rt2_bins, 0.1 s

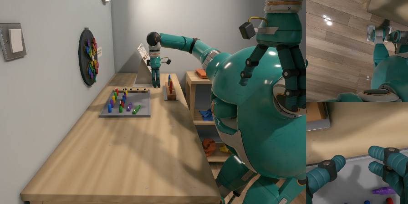R 275 -450 121, -9 2 -100, 36 93 -1, 29, tips 0 -24 145, 12 23 147, -12 23 146. L 242 285 309, 0 0 -100, 0 -100 0, 126, tips 0 75 145, 12 -74 147, -12 -74 147. Base. Camera 580 645 441, -23 -91 -35, -97 25 0

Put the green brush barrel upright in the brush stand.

0 134 131 125 128 125 149 195 128 128 128 128 128 128 128 128 128 128 128 128 128 128 128 0 128 128 128 128 128 128 128 128 128 128 128 128
